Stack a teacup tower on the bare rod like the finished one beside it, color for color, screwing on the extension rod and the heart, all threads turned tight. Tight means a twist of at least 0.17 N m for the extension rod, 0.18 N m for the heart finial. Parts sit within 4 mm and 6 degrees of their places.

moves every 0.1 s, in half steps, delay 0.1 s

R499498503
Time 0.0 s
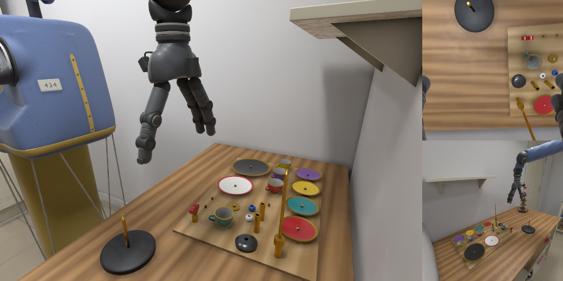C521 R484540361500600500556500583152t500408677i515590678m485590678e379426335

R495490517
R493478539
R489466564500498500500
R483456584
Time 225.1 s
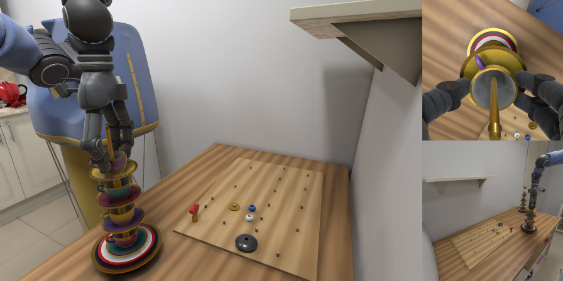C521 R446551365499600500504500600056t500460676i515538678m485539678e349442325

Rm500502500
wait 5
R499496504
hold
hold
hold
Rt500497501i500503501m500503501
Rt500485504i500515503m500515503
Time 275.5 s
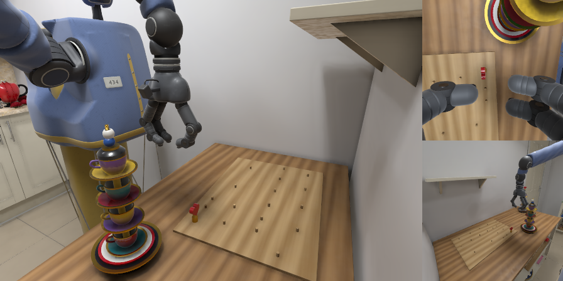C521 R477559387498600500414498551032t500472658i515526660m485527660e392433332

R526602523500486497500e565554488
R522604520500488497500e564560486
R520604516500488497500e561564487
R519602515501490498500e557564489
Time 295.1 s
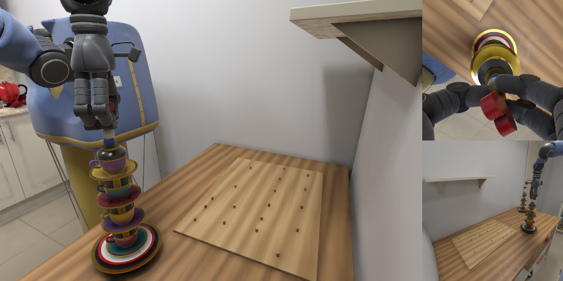C521 R445535367500600500495500400001t500488657i515511659m485512659e344430332

R503496502500596500500t500511493m500490495e498508496
R503496502500596500500i500490495
R502496501500598500500e498508496
R502496501500598500500
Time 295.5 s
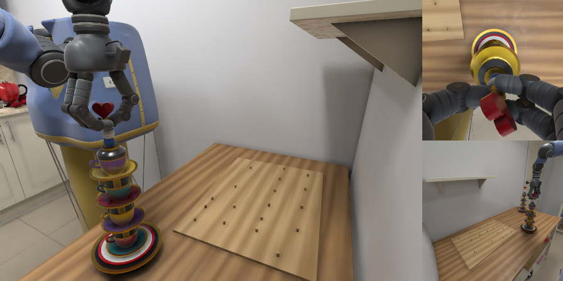C521 R446535366500600500430500428001t500488657i515511659m485511659e345430332

R499496502500598500500e497510495
R499496502500598500500
R499496502500598500500e497512495
R497496500500598500500
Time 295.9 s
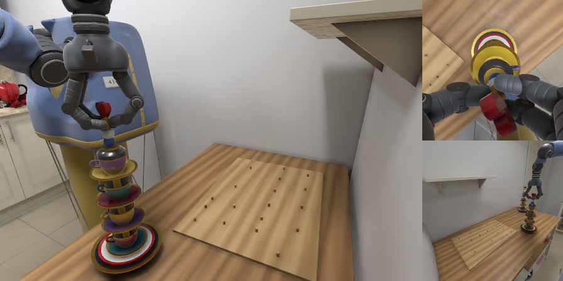C521 R447535366500600501400500494000t500488658i515511659m485511659e345431331

R496496502500598500500e494512495
R496496502500598500500
R498496503500598500500e494512495
R498496503500598500500
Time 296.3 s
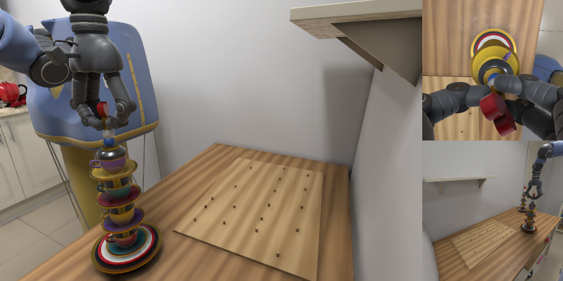C521 R446535365500600501422499563000t500488658i515510659m485510659e344433330

R496496505500596500500e494512495
R495496503500596500500
R495496503500596500500e490510497
R496496505500596500500
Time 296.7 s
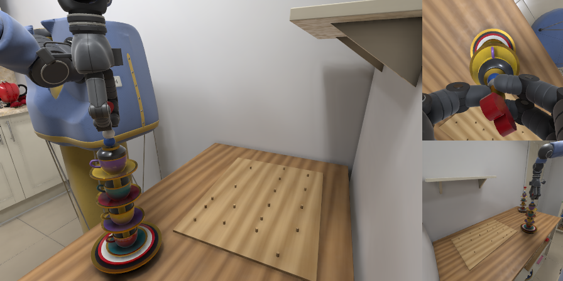C521 R445535364500600501483499599000t500487658i515510659m485510659e343434330

R497496508500594500500
R497496508500594500500e494510495
R497496508500594500500e494506498
R497496508500594500500e494508498
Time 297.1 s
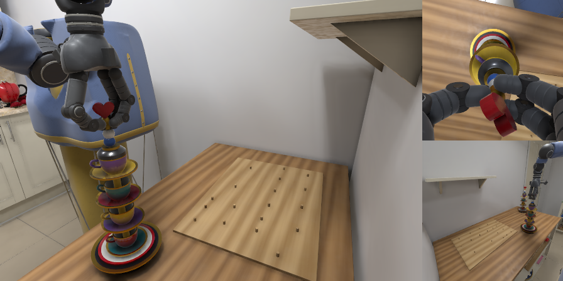C521 R445535365500600501552499586000t500487658i515510659m485510659e343435329

R497496508500594500500e495512496
R498496509500594500500e498510496
R500496510502594501500e498508496
R500496510502592501500e498508496
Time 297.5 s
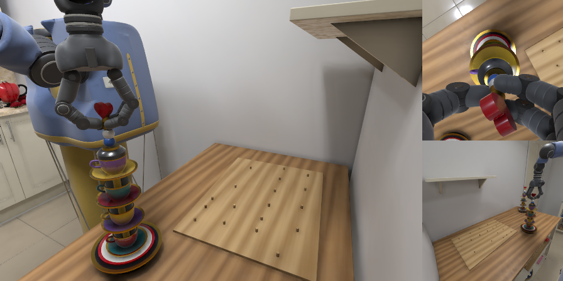C521 R444536365501600501595499531000t500487658i515510659m485510659e342436329

R501496508499592502500e498508496
R501496508499594502500
R501496508500584500500e497506498
R502496507500570500500
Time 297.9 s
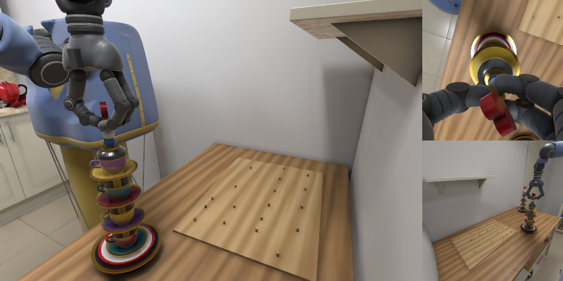C521 R444536366500600501593500463000t500487658i515510659m485510659e343436328

R502496507500546500500
R501496506500520500500
Rt500505497i500495498m500496498
Rt500499500i500499500m500499500
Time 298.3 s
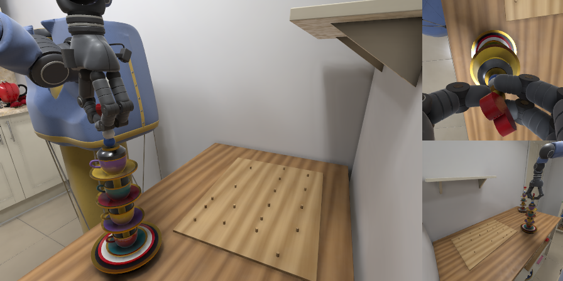C521 R444536366500600501579500439000t500487658i515510660m485510659e343437328

Rt500498500i500501500m500502500
Rt500497500i500503500m500503500
Rt500497500i500504500m500504500
Rt500495500i500506500m500506500
Rt500497500i500506500m500507500
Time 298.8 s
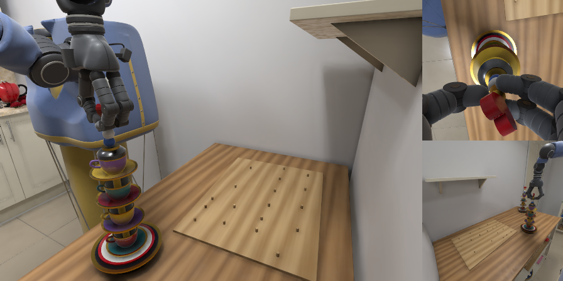C521 R444536366500600501579500439008t500483658i515514660m485513659e343437328

R502496504i500505500m500506501
Ri500502500m500504501
Rm500501501
Rt500500501i500499500m500499500
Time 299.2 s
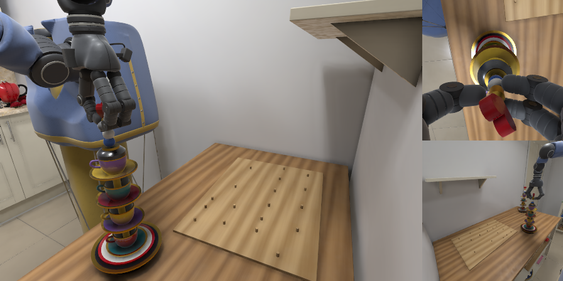C521 R445535367500600501579500439016t500481658i515519660m485520660e343437328

hold
R499498502500484500500
R499498502500460500500m500499500
R499496502498436499500e492502501
R499496502498418499500
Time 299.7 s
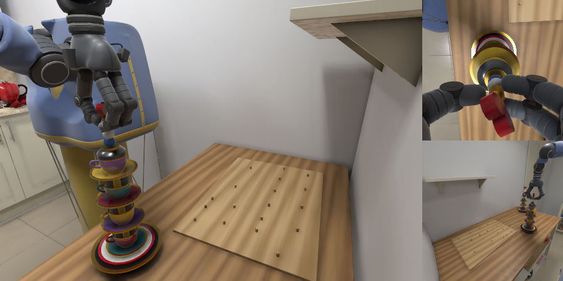C521 R444536366500600501590500456015t500481659i515518660m485519660e343437328

R499496502500410500500e493502499
R498498499500406500500
R501498498498406499500e496504499
R500498500498406499500
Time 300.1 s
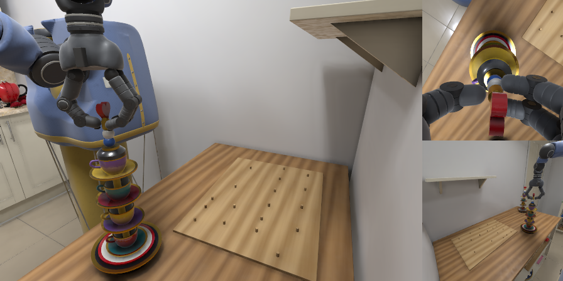C521 R444535365501600501597499523015t500481659i515518660m485518660e342436329

R502498501500406500500e497502500
R502498501500406500500
R502496501498406499500e499500502
R502496501498406499500
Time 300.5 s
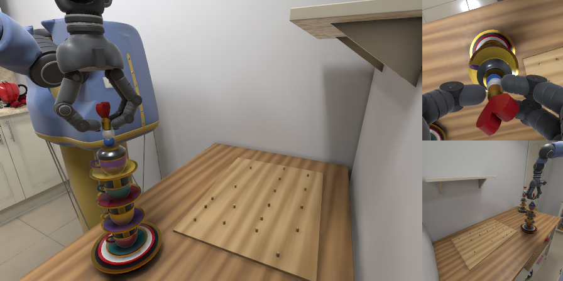C521 R445535365500600501559499580015t500481659i515518660m485518660e343435329

R503496502498406499500e500500500
R503498502500406500500
R502498504500406500500e502498501
R502498504498406499500
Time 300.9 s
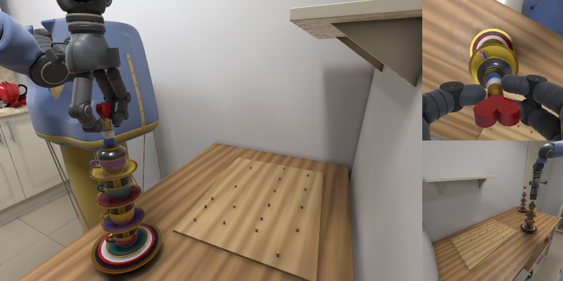C521 R445535365500600501493499600015t500481659i515518660m485518660e344434330

R502496504498406499500e499498502
R502496504498406499500
R503496505500404500500e502498501
R502498507500402500500
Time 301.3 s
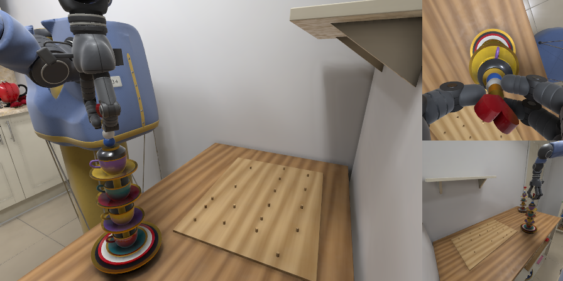C521 R446535365500600501429499571015t500481659i515518660m485518660e344433330

R502496507498402499500e499498502
R499496507498402499500
R499496507500402500500e497500500
R499498507500402500500
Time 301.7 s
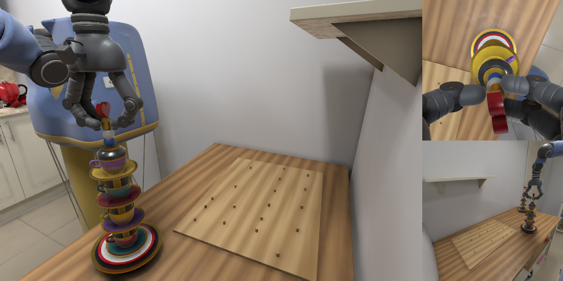C521 R446535366499600500400499505015t500481659i515518660m485518660e345431331

R499498507500402500500e494500501
R497498508500402500500
R495498506498402499500e490502500
R496498505498404499500e490502500
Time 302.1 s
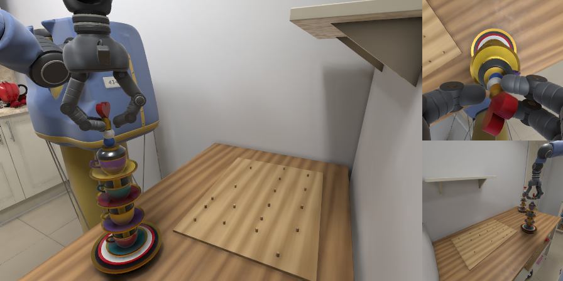C521 R446535366499600500423500436015t500481659i515518660m485518660e345430332

R496496505500404500500
R496496505500406500500e491506498
R496498505500406500500
R496498505500408500500e491504498
